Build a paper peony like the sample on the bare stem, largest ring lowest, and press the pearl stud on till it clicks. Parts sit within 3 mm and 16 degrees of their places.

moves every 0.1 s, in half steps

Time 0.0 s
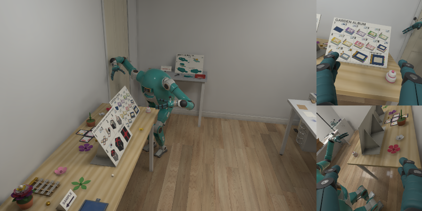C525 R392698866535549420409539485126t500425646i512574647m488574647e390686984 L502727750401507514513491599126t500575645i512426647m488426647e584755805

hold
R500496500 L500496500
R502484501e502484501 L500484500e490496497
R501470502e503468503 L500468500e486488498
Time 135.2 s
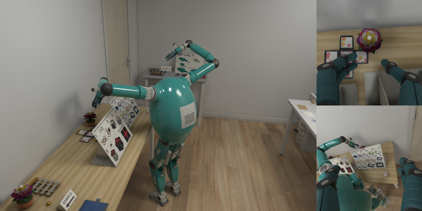C525 R522629800416550478500539592126t500425646i512574647m488574647e630641790 L370713710463592511529500596052t500535645i512465646m488466647e413649633

hold
hold
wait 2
L500500500502500501500
hold
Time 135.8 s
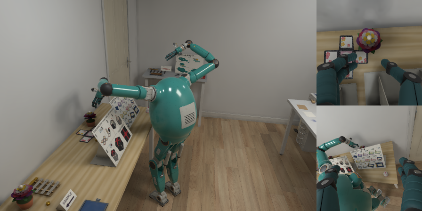C525 R522629800416550478500539592126t500425646i512574647m488574647e630641790 L370713710463592511529500596052t500535645i512465646m488466647e413649633

hold
hold
hold
hold
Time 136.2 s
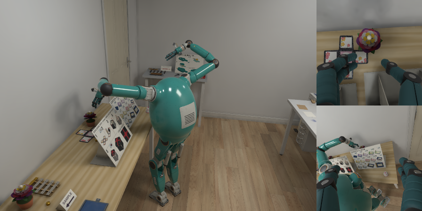C525 R522629800416550478500539592126t500425646i512574647m488574647e630641790 L370713710463592511529500596052t500535645i512465646m488466647e413649633

hold
hold
hold
hold
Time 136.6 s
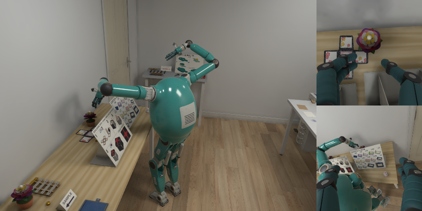C525 R522629800416550478500539592126t500425646i512574647m488574647e630641790 L370713710463592511529500596052t500535645i512465646m488466647e413649633

done
